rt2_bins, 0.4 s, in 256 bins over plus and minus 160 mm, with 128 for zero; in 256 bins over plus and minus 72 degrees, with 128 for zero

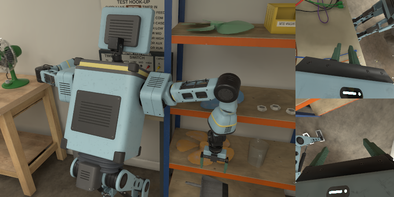R 104 -545 713, 0 -1 -100, 0 -100 1, 110. L 398 328 929, -23 -63 -74, -94 34 1, 24. Base. Camera -915 -597 1611, 83 34 -44, 37 -93 -3

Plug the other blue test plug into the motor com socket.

0 128 128 128 128 128 128 0 94 125 113 128 128 64 200 128 128 128
